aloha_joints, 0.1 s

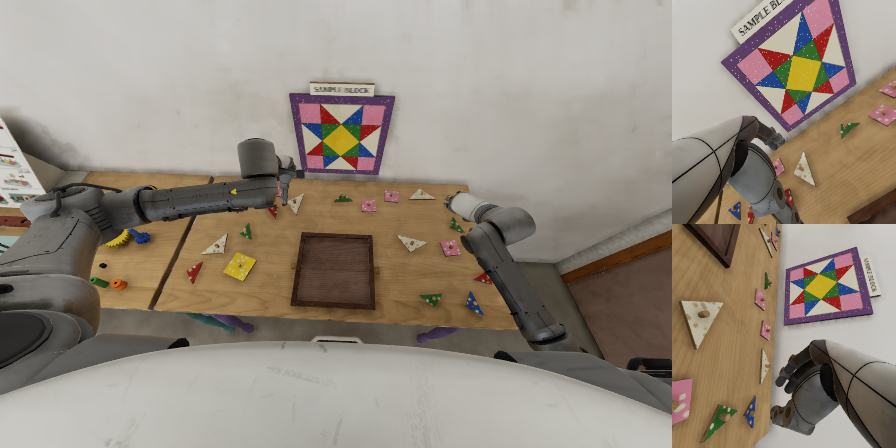R joints -2 36 -13 117 15 -53 -30, 583 -397 952, 48 -45 -75, 69 72 1, 26, tips 15 30 134, 26 72 135, 6 72 135, -11 44 71. L joints 47 52 -66 122 26 -80 80, 603 167 1023, 0 0 -100, -100 0 0, 104, tips 9 10 133, 26 -112 135, 7 -113 135, -11 -44 71. Torso joints 873. Base. Head 2 57. Camera 125 2 1558, 54 2 -84, 4 -100 0
[0.816, 0.903, -1.150, 2.137, 0.454, -1.403, 1.403, 1.00, 0.009, 0.010, 0.133, 0.026, -0.112, 0.135, 0.007, -0.113, 0.135, -0.011, -0.044, 0.071, -0.029, 0.627, -0.227, 2.038, 0.262, -0.917, -0.529, 0.25, 0.015, 0.030, 0.134, 0.026, 0.072, 0.135, 0.006, 0.072, 0.135, -0.011, 0.044, 0.071, 0.873, 0.000, 0.000, 0.000, 0.036, 0.996]

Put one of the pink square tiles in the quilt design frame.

[0.817, 0.903, -1.150, 2.136, 0.454, -1.403, 1.402, 1.00, 0.009, 0.010, 0.133, 0.026, -0.112, 0.135, 0.007, -0.113, 0.135, -0.011, -0.044, 0.071, -0.030, 0.567, -0.098, 2.061, 0.413, -1.141, -0.275, 0.26, 0.015, 0.030, 0.134, 0.026, 0.072, 0.136, 0.006, 0.072, 0.135, -0.011, 0.044, 0.071, 0.873, 0.000, 0.000, 0.000, 0.034, 0.995]
